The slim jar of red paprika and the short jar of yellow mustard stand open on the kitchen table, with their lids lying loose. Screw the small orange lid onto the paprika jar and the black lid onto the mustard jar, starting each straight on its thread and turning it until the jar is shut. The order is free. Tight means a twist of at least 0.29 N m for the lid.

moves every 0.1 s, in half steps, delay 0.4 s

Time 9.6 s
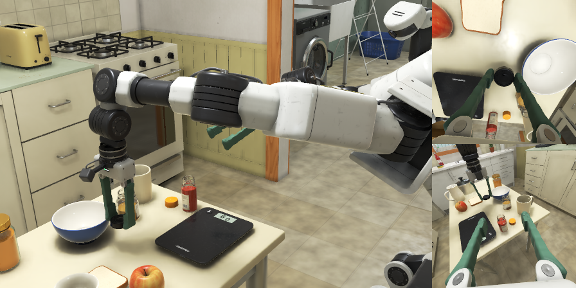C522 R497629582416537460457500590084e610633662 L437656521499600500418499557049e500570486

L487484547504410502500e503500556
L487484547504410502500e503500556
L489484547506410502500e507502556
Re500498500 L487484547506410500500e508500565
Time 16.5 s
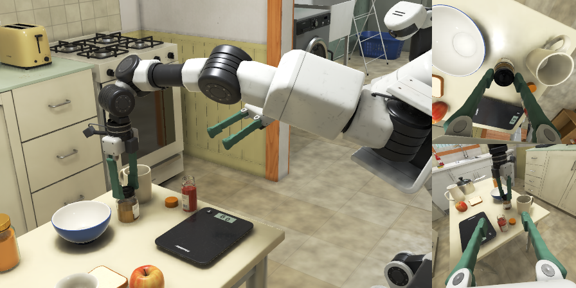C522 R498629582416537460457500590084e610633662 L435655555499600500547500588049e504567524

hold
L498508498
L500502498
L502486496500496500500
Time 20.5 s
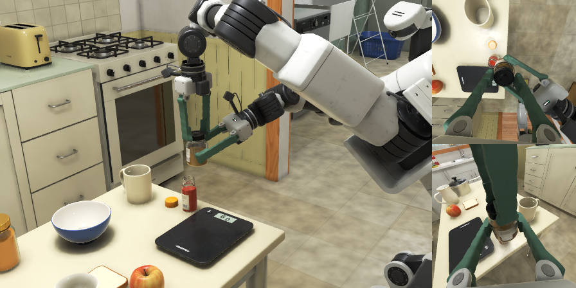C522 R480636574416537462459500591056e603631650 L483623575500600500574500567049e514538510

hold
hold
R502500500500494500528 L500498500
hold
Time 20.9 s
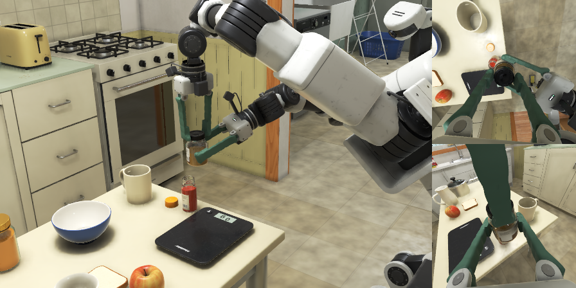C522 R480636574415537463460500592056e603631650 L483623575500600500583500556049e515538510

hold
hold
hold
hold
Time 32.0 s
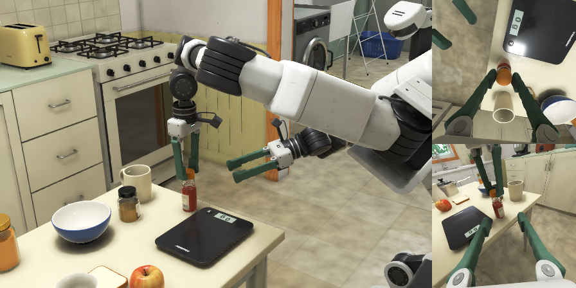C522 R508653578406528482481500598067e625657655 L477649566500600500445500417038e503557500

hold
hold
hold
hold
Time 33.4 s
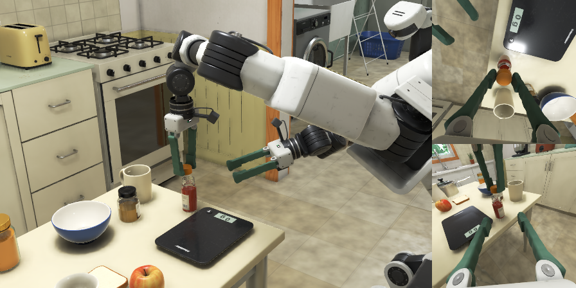C522 R508653578406528482481500598067e625657655 L474645567500600500445500416038e505554503

hold
hold
hold
L508500494
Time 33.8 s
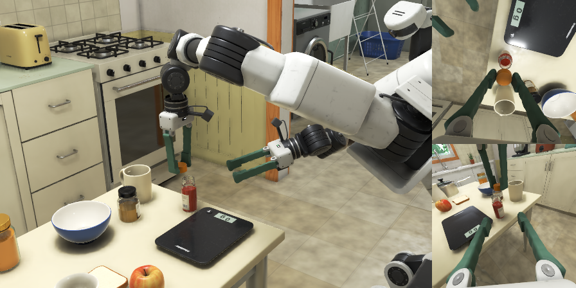C522 R508653578406528482481500598067e625657655 L471645569500600500445500416038e505553507

L517502489
L523506483
L525510481
L519510489
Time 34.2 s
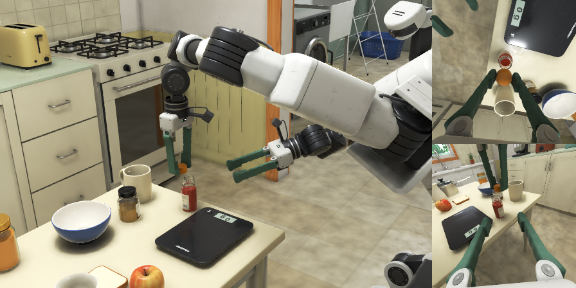C522 R508653578406528482481500598067e625657655 L471646569500600500445500417038e505553507

L508510496
hold
hold
hold
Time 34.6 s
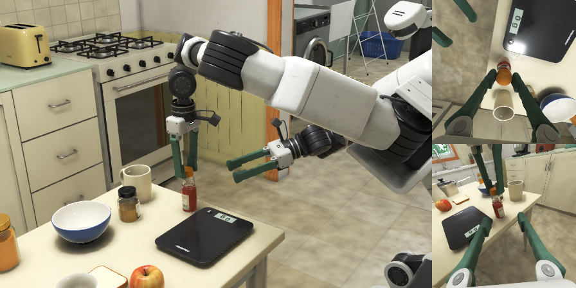C522 R508653578406528482481500598067e625657655 L476648566499600500445500417038e505554501

hold
L500504500
L500508500
L500510500
L500510500
L500510500
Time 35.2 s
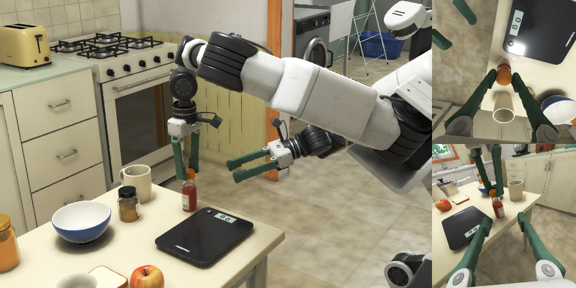C522 R508653578406528482481500598067e625657655 L477648566500600500445500417038e504555501

L500510500
L500508500
L500508500
L500510500
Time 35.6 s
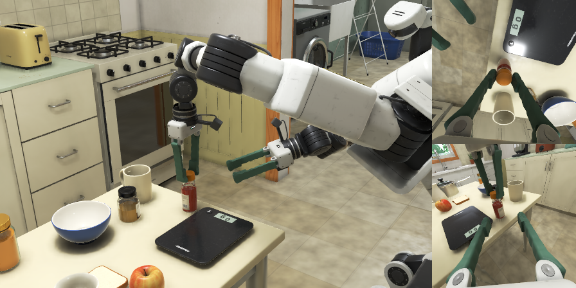C522 R508653578406528482481500598067e625657655 L477650566500600500445500417038e504556501

L500500500
hold
hold
hold
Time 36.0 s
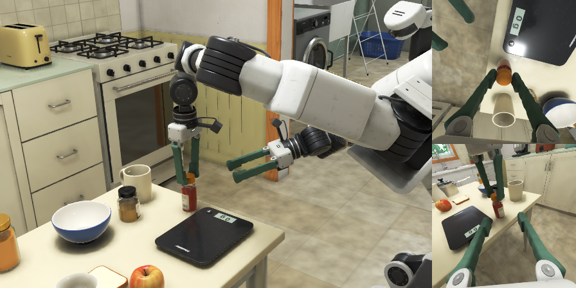C522 R508653578406528482481500598067e625657655 L477652566500600500445500417038e503557501

hold
hold
L500502500500520500500
L500504500500546500500e504490500
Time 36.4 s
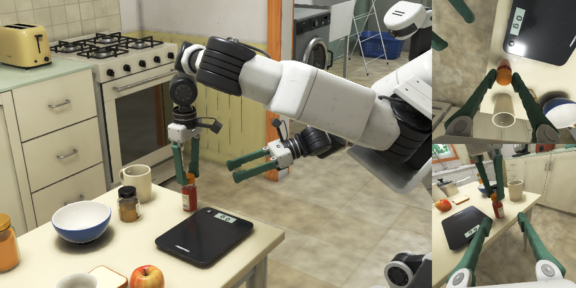C522 R508653578406528482481500598067e625657655 L477652566500600500445500417038e503557501

L500506500500572500500e508482504
L500506500500592498500
L500508500500600498500e508484508
L500508500500600500500e510480509
L500508500500602500500e510482509
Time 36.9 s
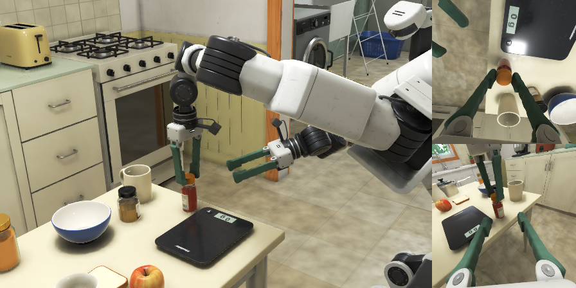C522 R508653578406528482481500598067e625657655 L477652566499600500433500426038e504556501

L500508500500604500500e508486508
L502508502500606500500e509482511
L502508500500606502500
L502508500500604502500
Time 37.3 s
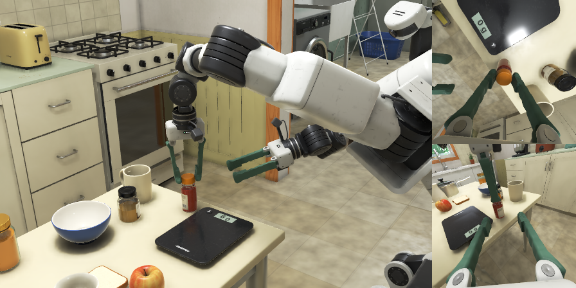C522 R508653578406528482481500598067e625657655 L477652566500600501401500487038e506552502

L500508500500604500500e511482513
L500508500498606500500
L500508498498604500500
L500508498500600500500
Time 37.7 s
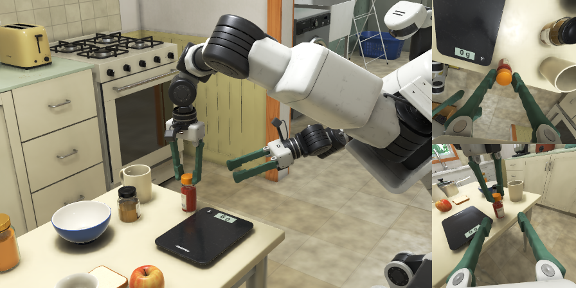C522 R508653578406528482481500598067e625657655 L477652566500600501420499559038e508547503

L500508498500598500500
L500508498500598500500e504494504
L500508498500596502500e500500502
L500508498500596500500e498502500
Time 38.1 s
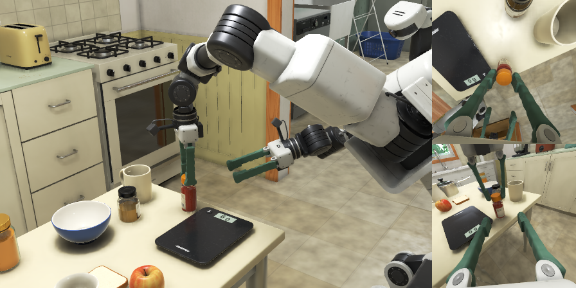C522 R508653578406528482481500598067e625657655 L477653566500600500483500599038e510543506

L500508498500598500500e498504500
L500508500500596500500e496506500
L498508500500586500500e490514493
L498508498500572500500e487520487
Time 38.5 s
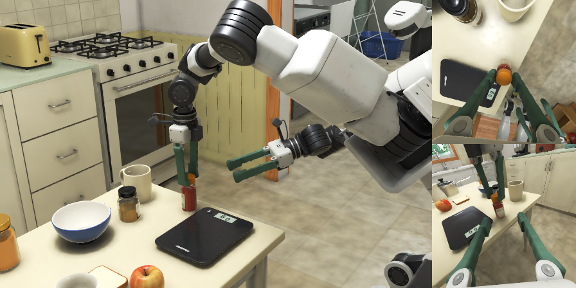C522 R508653578406528482481500598067e625657655 L477653566500600500552500586038e512541507

L498508498500544502500e488518491
hold
hold
hold
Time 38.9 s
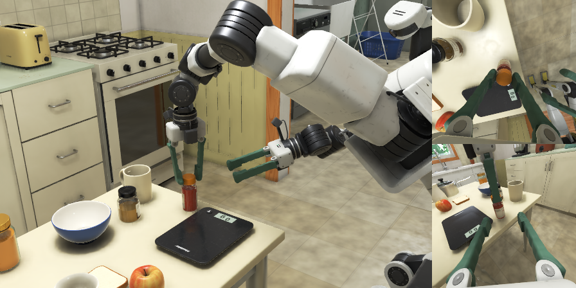C522 R508653578406528482481500598067e625657655 L477653566500600500591499540038e511542506

L500492500500490500500e496506494
L504478502500476500500e493512488
L515472511500454500500e485526485
R498498500 L525474515498432500500e480536491
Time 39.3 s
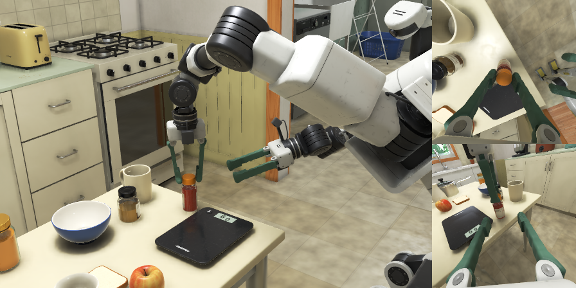C522 R508653578406528482481500598067e625657655 L477653566500600501599500515038e510544505

R488504497 L529482518498418500500e486528501
R472510494 L529488518500412498500e494514508
R451514489 L531492520500410498500e498506508
R435518486 L531494520500412500500e499504512
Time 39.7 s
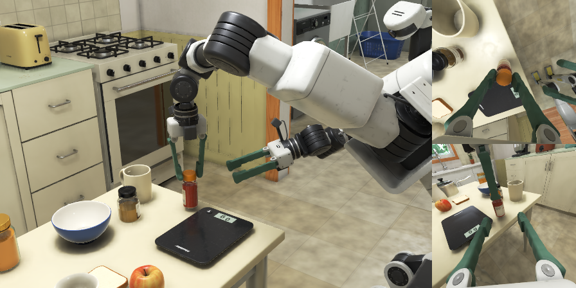C522 R507653578406528482481500598067e625657655 L479649567500600501594500533038e508547503

R437520488 L529496520500416500500e501500514
R446516491 L527498518500422498500e501500514
R462510494 L521498511500440498500e499504510
R476508495498500500460 L516500507500460500500
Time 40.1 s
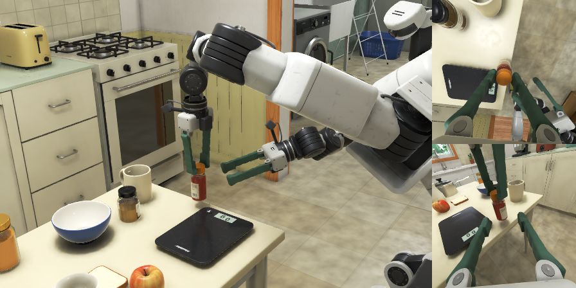C522 R501655577406528482481500598067e622656652 L485646571500600500556500583038e506551503

R488504497500500500460 L508498504500480500500
R496502498500500500460
hold
R500500500500500500465
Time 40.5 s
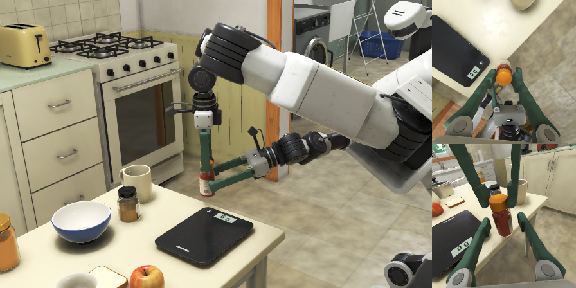C522 R490658575406528482481500598067e616654646 L491646574500600500504500600038e506552505

hold
hold
hold
hold
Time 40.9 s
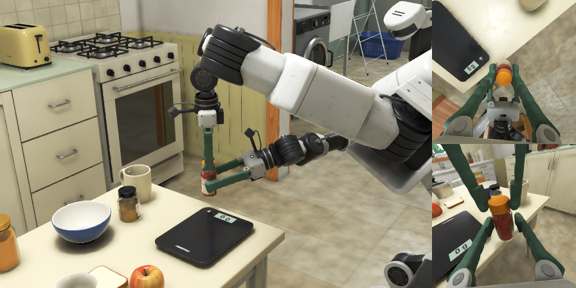C522 R488659574406528482481500598045e616654645 L492646575500600500495500600038e506552506

hold
L500500500500522500500
L500500500500548500500
L500500500500570502500
L500500500500582502500e508484504
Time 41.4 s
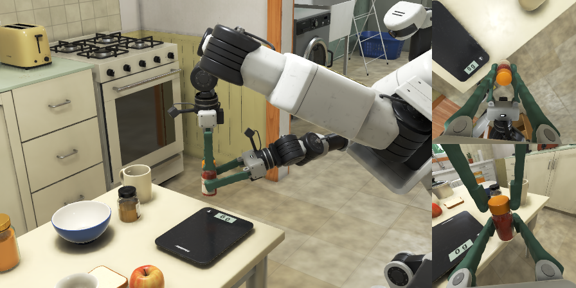C522 R488659574406528482481500598039e615654645 L492646575500600500495500600038e506552506

R502500500 L500500498498586500500
L500500498500588500500
L498500500500588500500
L498500498500586500500
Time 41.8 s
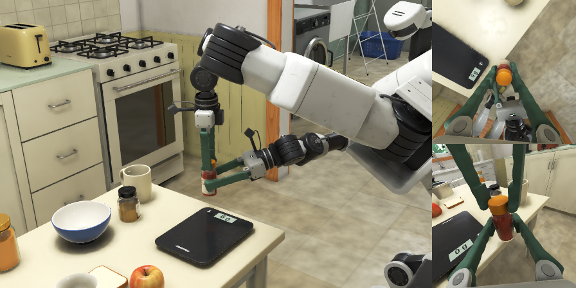C522 R488659574406528482481500598039e615654645 L492646575500600500526500597038e506551506

L498500500500578502500e502496498
L500500498500570502500
L500500498500556500500
L498500498500544500500
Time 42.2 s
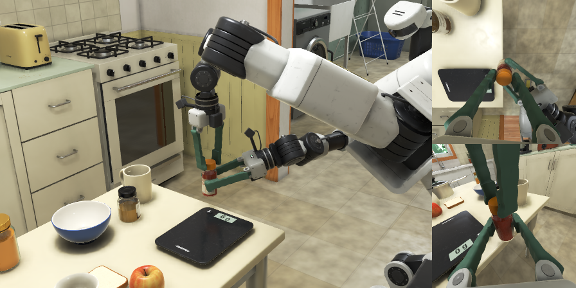C522 R488659574406528482481500598039e616654645 L492646575500600500579500561038e508549506

L498500500498536502500
L498498500498528502500
L496498500500514502500
hold
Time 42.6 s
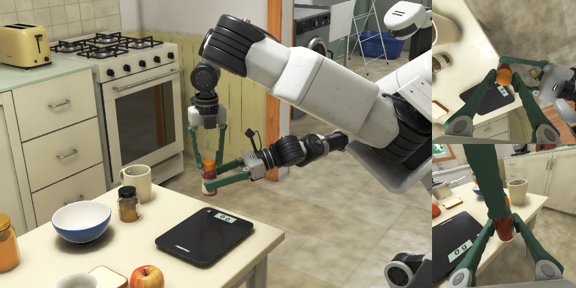C522 R488659574405527483483500598039e615654644 L492646575500600500598500520038e508548506

L494500498500502504500
hold
R500500500500500500500 L496500500
hold
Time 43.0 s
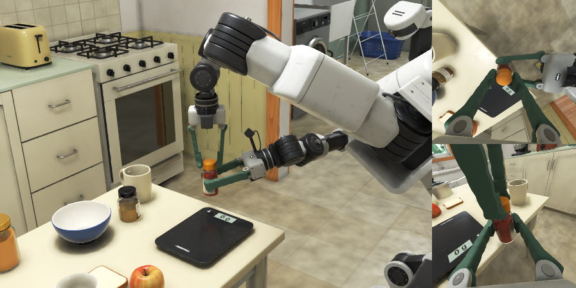C522 R488659574405527483482500598037e615654644 L492646575501600499600499497038e508547507

hold
hold
R500500500500500500500
hold
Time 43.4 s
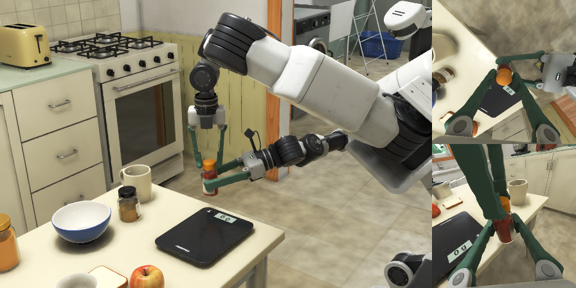C522 R488659574405527483483500598036e615654644 L492646575501600499600499496038e508547507

hold
hold
R500500500500500500500
hold
